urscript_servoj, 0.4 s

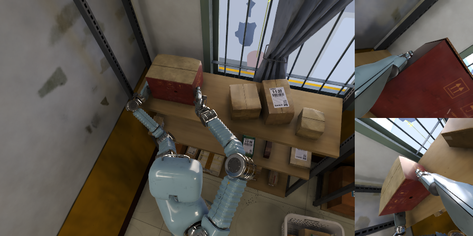R joints 126 1 -89 75 -53 8 -64, 263 493 627, -68 73 4, 56 56 -60, 57, tips 57 141 61, 30 206 84, 6 223 83, -18 210 81, -45 176 76. L joints 11 38 106 96 64 -94 40, 210 702 545, 91 -42 -1, -42 -91 7, 56, tips 59 -140 60, 29 -206 84, 5 -219 88, -19 -207 85, -45 -176 75. Torso joints 561. Camera 53 -220 1683, 10 49 -87, 90 -42 -14
servoj([2.2046, 0.0212, -1.5483, 1.3140, -0.9236, 0.1359, -1.1149]) # right
rq_move(121) # right
set_thumb([0.057, 0.141, 0.061]) # right
set_index([0.030, 0.206, 0.084]) # right
set_middle([0.006, 0.223, 0.083]) # right
set_ring([-0.018, 0.210, 0.081]) # right
set_little([-0.045, 0.176, 0.076]) # right
servoj([0.1968, 0.6632, 1.8506, 1.6766, 1.1181, -1.6483, 0.6947]) # left
rq_move(123) # left
set_thumb([0.059, -0.140, 0.060]) # left
set_index([0.029, -0.206, 0.084]) # left
set_middle([0.005, -0.219, 0.088]) # left
set_ring([-0.019, -0.207, 0.085]) # left
set_little([-0.045, -0.176, 0.075]) # left
set_torso([0.561])

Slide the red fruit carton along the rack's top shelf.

servoj([2.2206, 0.1549, -1.6134, 1.5557, -0.8868, -0.0394, -1.0350]) # right
rq_move(159) # right
set_thumb([0.056, 0.141, 0.061]) # right
set_index([0.029, 0.203, 0.089]) # right
set_middle([0.004, 0.214, 0.097]) # right
set_ring([-0.021, 0.204, 0.091]) # right
servoj([0.1979, 0.6204, 1.8122, 1.7391, 1.2057, -1.7231, 0.7289]) # left
rq_move(129) # left
set_thumb([0.057, -0.140, 0.060]) # left
set_index([0.029, -0.203, 0.089]) # left
set_middle([0.004, -0.216, 0.094]) # left
set_ring([-0.020, -0.205, 0.090]) # left
set_little([-0.045, -0.175, 0.077]) # left
